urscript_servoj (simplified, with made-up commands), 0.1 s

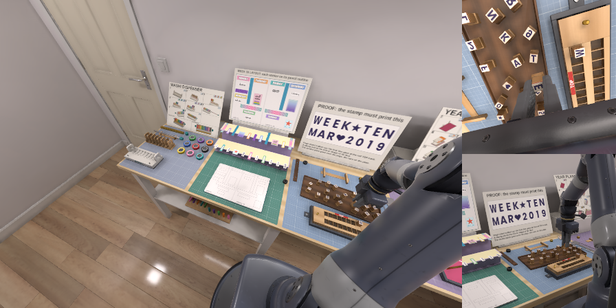R joints 27 39 85 0 55 -117, 481 -209 80, 2 0 -100, -100 -1 -2, 14. Torso joints 465. Base. Camera 16 181 686, 65 24 -72, 35 -94 0
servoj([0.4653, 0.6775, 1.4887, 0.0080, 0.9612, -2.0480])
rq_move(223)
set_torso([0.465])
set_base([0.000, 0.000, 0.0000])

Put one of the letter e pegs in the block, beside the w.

servoj([0.5114, 0.5980, 1.6304, 0.0040, 0.9102, -2.0704])
rq_move(255)
set_base([0.000, 0.000, 0.0001])
